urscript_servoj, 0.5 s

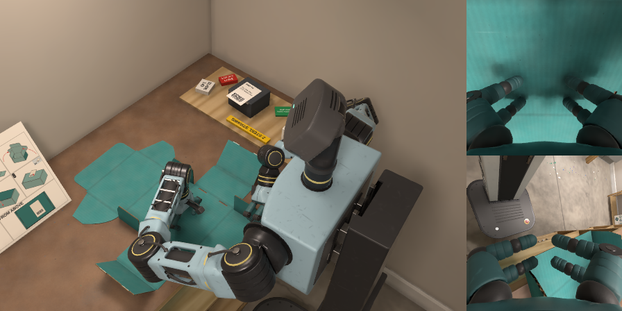R joints 13 63 -55 133 81 -61 -31, 214 -88 46, -28 59 -76, 25 81 53, 17, tips 19 -17 109, 19 17 109, -19 17 109, -19 -17 109. L joints 61 13 -85 79 62 -82 -26, 453 4 5, 1 0 -100, 5 100 0, 56, tips 19 36 118, 19 -36 118, -19 -36 119, -19 37 119. Torso joints 701. Base. Camera -175 670 1311, 37 -56 -74, -82 -57 2
servoj([0.2246, 1.1064, -0.9542, 2.3129, 1.4116, -1.0668, -0.5358]) # right
rq_move(215) # right
set_thumb([0.019, -0.017, 0.109]) # right
set_index([0.019, 0.017, 0.109]) # right
set_middle([-0.019, 0.017, 0.109]) # right
set_ring([-0.019, -0.017, 0.109]) # right
servoj([1.0597, 0.2248, -1.4896, 1.3745, 1.0818, -1.4384, -0.4562]) # left
rq_move(127) # left
set_thumb([0.019, 0.036, 0.118]) # left
set_index([0.019, -0.036, 0.118]) # left
set_middle([-0.019, -0.036, 0.119]) # left
set_ring([-0.019, 0.037, 0.119]) # left
set_torso([0.701])
set_base([0.000, 0.000, 0.0000])

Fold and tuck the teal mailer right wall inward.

servoj([0.3404, 1.1003, -0.8913, 2.3260, 1.5134, -1.1561, -0.4978]) # right
set_thumb([0.019, -0.016, 0.109]) # right
servoj([1.0488, 0.2221, -1.4981, 1.3550, 1.0749, -1.4221, -0.4654]) # left
rq_move(122) # left
set_thumb([0.018, 0.038, 0.120]) # left
set_index([0.019, -0.037, 0.120]) # left
set_middle([-0.019, -0.037, 0.119]) # left
set_ring([-0.019, 0.036, 0.120]) # left
set_base([0.000, 0.000, 0.0001])
